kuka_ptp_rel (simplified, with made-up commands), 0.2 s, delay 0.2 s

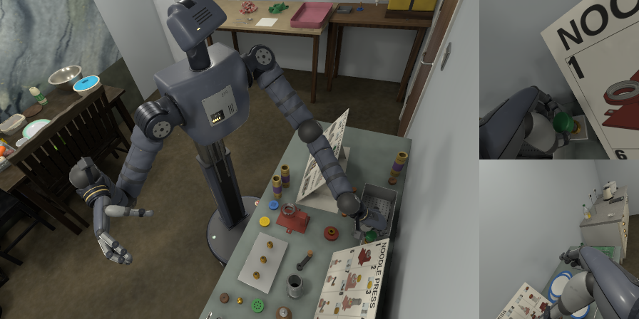R joints -4 41 62 136 68 -87 74, 401 -439 1384, 70 56 -44, 63 -77 1, 96, tips 15 -12 123, 21 106 124, 4 106 125, -13 107 122, -28 104 102. L joints 46 7 -45 45 -2 -72 80, 681 200 931, 0 0 -100, -69 -73 0, 19, tips 14 -24 124, 15 -71 125, 6 -44 63, -10 -42 56, -22 -42 51. Torso joints 908. Base. Camera 850 -358 1963, -59 31 -74, 60 78 -15

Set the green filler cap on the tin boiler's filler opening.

R: PTP_REL {A1 -0.01, A2 -0.01, A3 0.06, A4 0.02, A5 0.04, A6 -0.03, A7 -0.01}
L: PTP_REL {A1 0.19, A2 -1.03, A3 -0.19, A4 -3.04, A5 -0.52, A6 2.16, A7 0.68}
L: GRIP(4.0)
